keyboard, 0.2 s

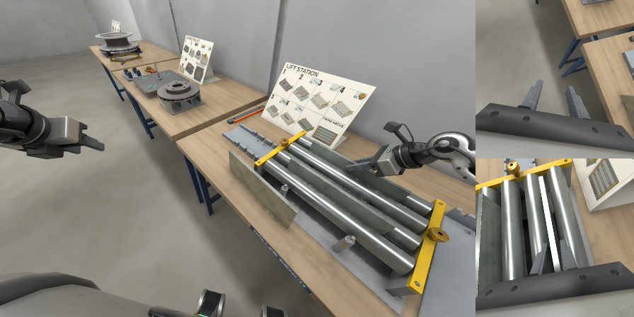R 386 398 352, -39 80 46, 76 0 65, 22. L -386 272 302, -10 84 53, 98 0 19, 46. Base. Head 11 46. Camera 503, 0 72 70, 100 0 0

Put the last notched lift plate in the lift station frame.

R> r5
